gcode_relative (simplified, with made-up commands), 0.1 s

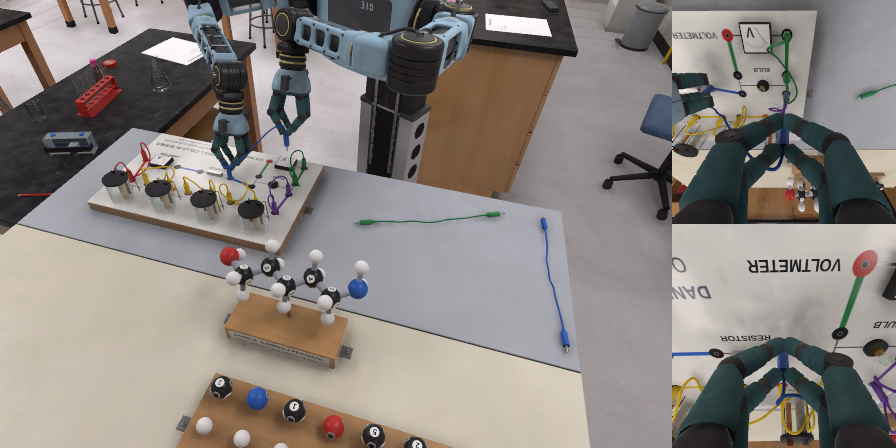R 471 -121 915, 27 13 -95, -41 91 1, 0, tips 19 -5 131, 19 6 131, -19 8 131, -19 -9 131. L 394 28 1048, 28 13 -95, -40 92 0, 0, tips 19 5 131, 19 -6 131, -19 -10 131, -19 7 131. Base. Camera 980 673 1585, -54 -46 -70, -66 75 2

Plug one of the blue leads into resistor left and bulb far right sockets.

T1 G91 G1 X-0.5 Y0.8 Z-2.0 A0.0 B0.0 C0.0 S0.1
